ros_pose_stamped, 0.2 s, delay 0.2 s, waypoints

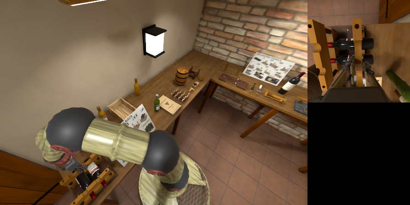R 502 297 996, 0 -1 -100, 100 0 0, 21. Base. Camera 29 137 1862, 42 -50 -76, -76 -65 1
pose: {position: {x: 0.5019, y: 0.2973, z: 0.9956}, orientation: {x: 0.706, y: 0.708, z: -0.005, w: 0.002}}
gripper: {position: 0.0213}
base: {forward: 0.0000, left: 0.0000, turn_left: 0.000}

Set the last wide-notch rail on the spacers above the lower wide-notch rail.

pose: {position: {x: 0.5105, y: 0.3034, z: 0.9946}, orientation: {x: 0.706, y: 0.708, z: -0.005, w: 0.003}}
gripper: {position: 0.0003}
base: {forward: 0.0001, left: 0.0000, turn_left: 0.000}
